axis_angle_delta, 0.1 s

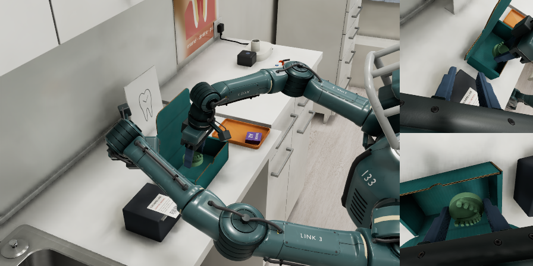R 578 -76 100, 21 -3 -98, 14 99 -1, 57. L 651 85 200, 20 -65 -73, -96 -29 0, 36. Base. Camera 189 895 867, 30 -78 -55, -94 -33 -4

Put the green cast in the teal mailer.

right position: 1.0 -0.1 -1.3; rotation: -0.46 0.01 -0.89 0.1; gripper: 5.1
left position: 0.0 0.0 0.0
base: 0.0 0.0 0.0
